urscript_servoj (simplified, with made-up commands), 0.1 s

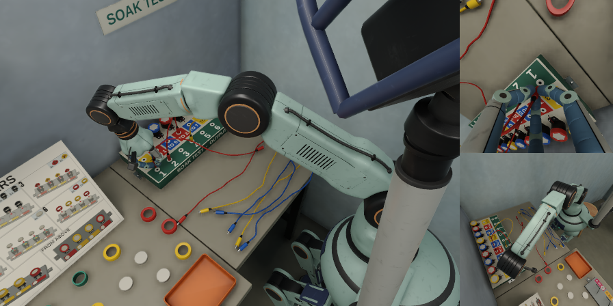R joints -24 46 52 -13 83 11, 555 206 77, -11 -21 -97, 96 25 -16, 6, tips 0 -11 147, 9 5 147, -11 5 146. Torso joints 169. Base. Camera -1 489 781, 43 -49 -76, -77 -64 -3
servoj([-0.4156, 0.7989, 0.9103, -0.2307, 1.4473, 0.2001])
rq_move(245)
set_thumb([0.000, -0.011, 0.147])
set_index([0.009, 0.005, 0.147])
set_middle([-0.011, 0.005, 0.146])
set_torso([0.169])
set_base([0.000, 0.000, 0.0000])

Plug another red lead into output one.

servoj([-0.4185, 0.8220, 0.8983, -0.2426, 1.4542, 0.2065])
rq_move(255)
set_thumb([0.000, 0.004, 0.139])
set_index([-0.011, -0.006, 0.133])
set_middle([0.008, -0.006, 0.133])
set_base([0.000, 0.000, -0.0001])
